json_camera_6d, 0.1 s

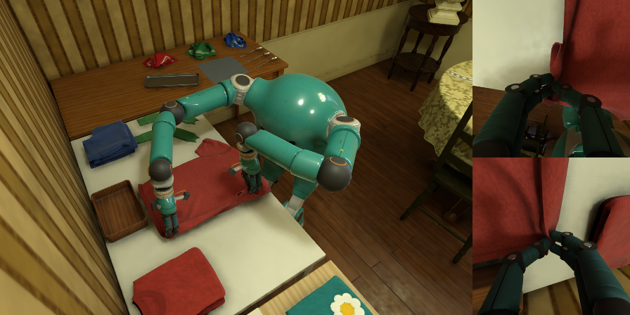R -226 248 1053, 3 89 45, 52 37 -77, 0, tips 0 -8 146, 12 5 147, -12 4 147. L 56 110 1116, 10 80 59, -52 -46 72, 0, tips 0 8 145, 12 -5 147, -12 -3 146. Base. Camera 958, -1 -71 -71
{"right": {"position": [-0.226, 0.248, 1.053], "rotation": [0.852, -0.256, 0.457, 0.523, 0.370, -0.768], "gripper": 0.000, "thumb": [0.000, -0.008, 0.146], "index": [0.012, 0.005, 0.147], "middle": [-0.012, 0.004, 0.147]}, "left": {"position": [0.056, 0.110, 1.116], "rotation": [-0.849, 0.381, -0.367, -0.519, -0.464, 0.718], "gripper": 0.000, "thumb": [0.000, 0.008, 0.145], "index": [0.012, -0.005, 0.147], "middle": [-0.012, -0.003, 0.146]}, "base": [0.000, 0.000, 0.000]}

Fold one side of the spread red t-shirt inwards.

{"right": {"position": [-0.230, 0.242, 1.055], "rotation": [0.852, -0.267, 0.450, 0.519, 0.327, -0.790], "gripper": 0.000, "thumb": [0.000, 0.007, 0.138], "index": [0.012, -0.008, 0.141], "middle": [-0.012, -0.008, 0.141]}, "left": {"position": [0.043, 0.092, 1.125], "rotation": [-0.849, 0.379, -0.369, -0.515, -0.432, 0.740], "gripper": 0.000, "thumb": [0.000, -0.020, 0.127], "index": [0.012, 0.020, 0.133], "middle": [-0.012, 0.018, 0.133]}, "base": [0.000, 0.000, 0.000]}
